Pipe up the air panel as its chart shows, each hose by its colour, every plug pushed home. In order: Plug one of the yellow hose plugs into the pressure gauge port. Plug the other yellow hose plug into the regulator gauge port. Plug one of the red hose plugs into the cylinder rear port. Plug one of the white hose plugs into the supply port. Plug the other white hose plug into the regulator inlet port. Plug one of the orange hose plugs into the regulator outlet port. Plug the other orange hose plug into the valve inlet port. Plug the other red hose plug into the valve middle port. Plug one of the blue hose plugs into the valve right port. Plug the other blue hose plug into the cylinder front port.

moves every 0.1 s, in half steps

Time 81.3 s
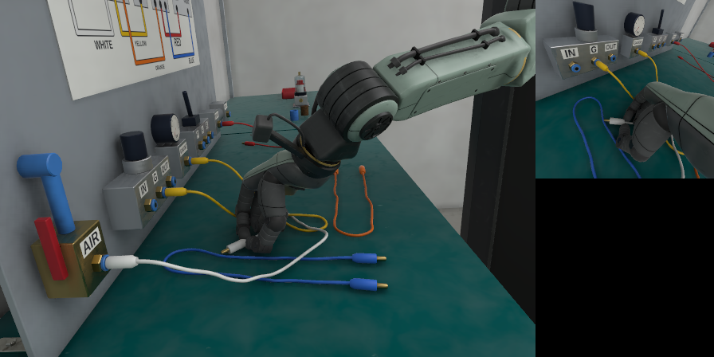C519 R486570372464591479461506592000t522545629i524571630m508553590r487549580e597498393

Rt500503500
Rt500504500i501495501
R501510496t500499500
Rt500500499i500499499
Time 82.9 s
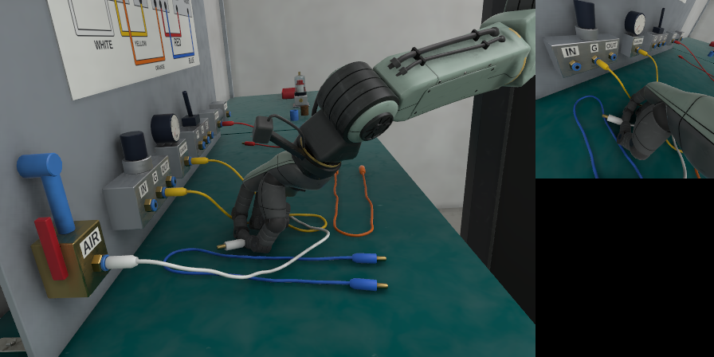C519 R486571372465591479461507592000t523550627i528564629m508553577r487551569e597498393

R500500500m500502499r500501499
Ri501486492m500501499
hold
hold
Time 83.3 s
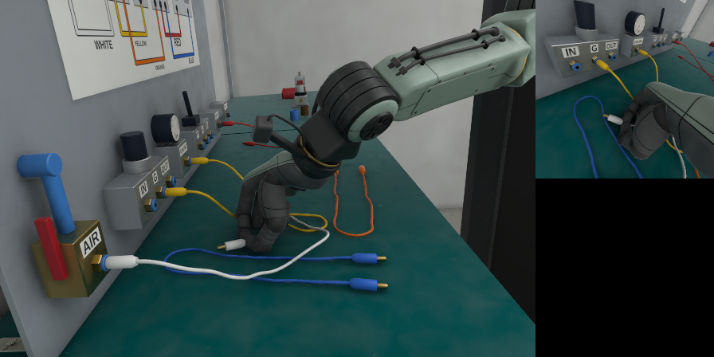C519 R486571372465591479461507592000t522550628i526564629m508554576r487551568e597498393

Ri502487493
Rt501508495i500494496m500499504r500499503
Rt500493501i498506500m500499507r500499506
Rt500485502i498513502m500499512r500496509
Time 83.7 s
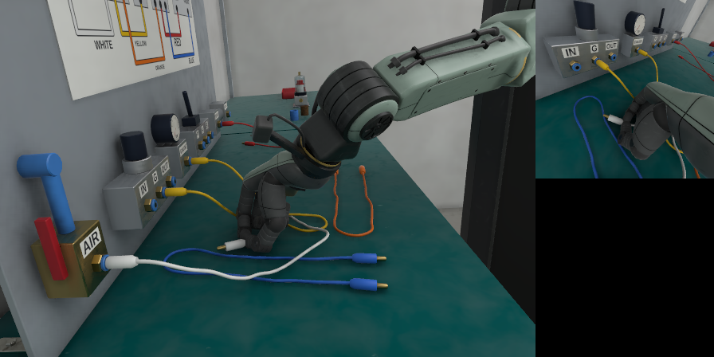C519 R486571372465591479461507592000t522549627i525565628m508553579r487550570e597498393

Rt500483503i498514502r500497508
Rt500484503i498512502m500500506r500499506
Rt500490500i498509501
Ri499507502m500500502
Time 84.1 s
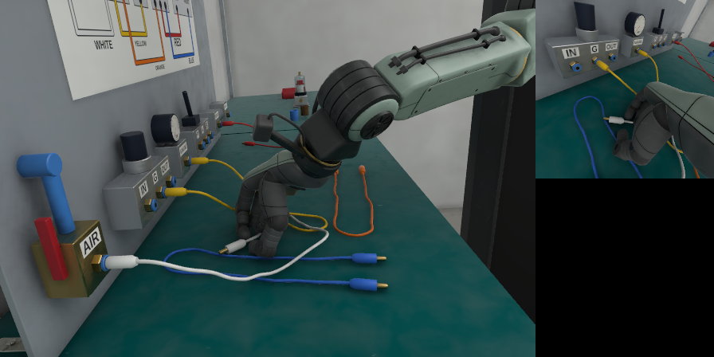C519 R486570372465591479461507592015t522532630i523578629m508553588r487548579e597498393

R503498503t500499499i499503501
R514476508t501509497i501495499m500500499r500500498
R525458514t501516495i502486495m500499496r500500496
R535458517t502520493i504482492
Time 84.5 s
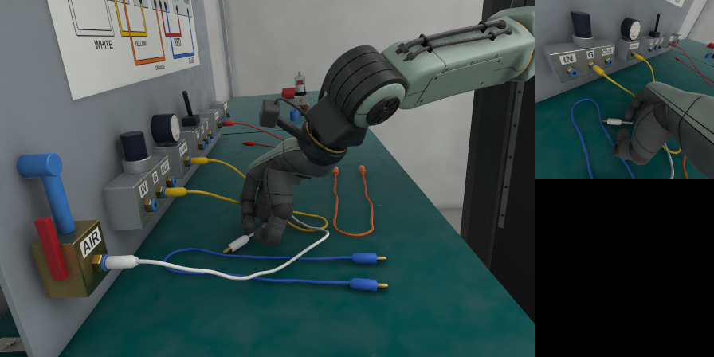C519 R489565373465591479461507592007t523537627i524574628m508552588r487549577e601497395

R533472514t499496502i499504502m500500502r500500502
R519486508t499491504i498510505m500500503
Rm500501503
hold
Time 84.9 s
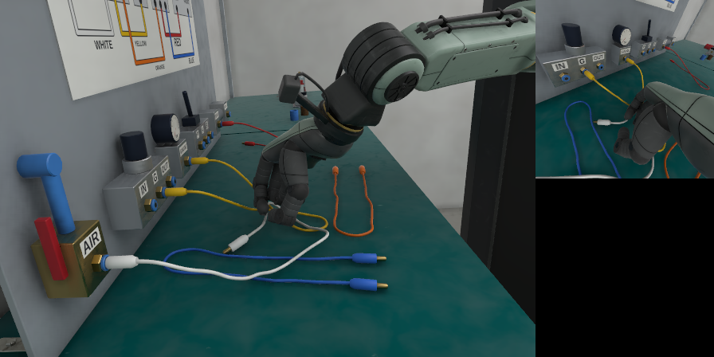C519 R494561375465591479461507592010t522536628i523577630m508552589r487548579e606497397

hold
R475512493500492500500
R450526485500484500500
R446532486500484500500
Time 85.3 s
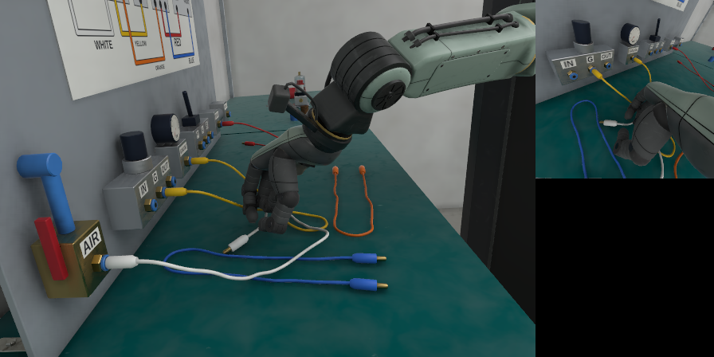C519 R488564374466591476456507589012t522535629i523578631m508553589r487549579e602497395

R457532489500488500500t500501500i500498500
R475526493i500498499
R491520495499498502500t500507497i501493497m500500498r500500498
R499512498t500502500i500498500m499500500r500500501
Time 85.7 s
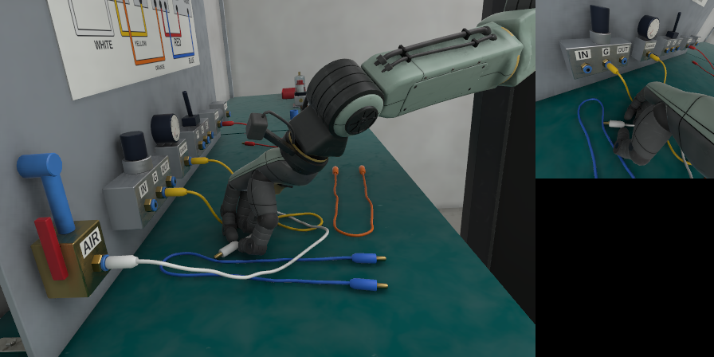C519 R482570372468591475451507587009t522537628i524576629m508553589r487549579e597498392

Rt501504499i501496499m500500499r500500499
R500504500t501508497i501492497m500500497r500500497
Rt501511496i502490496m500500496
Rt501512494i502488495m500500496r500500496
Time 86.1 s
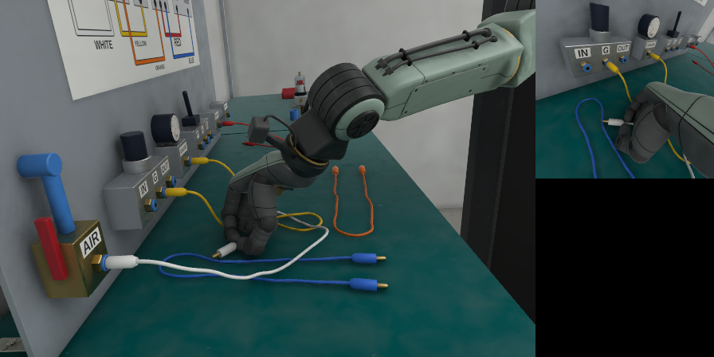C519 R482571372467591475451507587000t523545625i525568627m508553586r487549576e597498392

Rt501511495i502489496m500500496r500500497
Rt502510496m500500496r500500497
Rt501508498i501492498m500500496r500501497
Rt501505499i501495499m500500496r500501497
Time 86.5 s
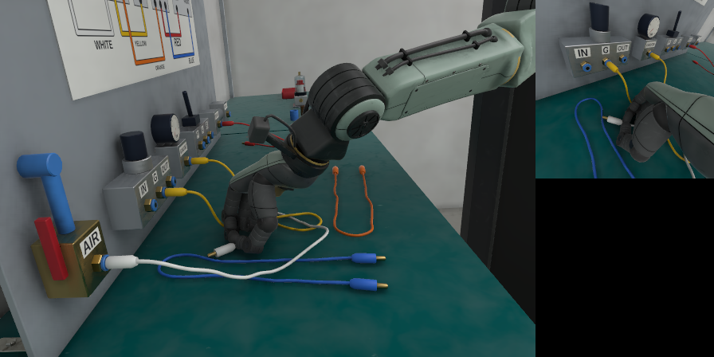C519 R482571372467591474451507587000t523547626i525565627m508553581r487549572e597498392

Rt500504499i500496499m500500496r500501497
Rt501507498i501494498m500500497r500501497
Rt501509496i501492496m500501497r500501497
Ri502491496m500501499
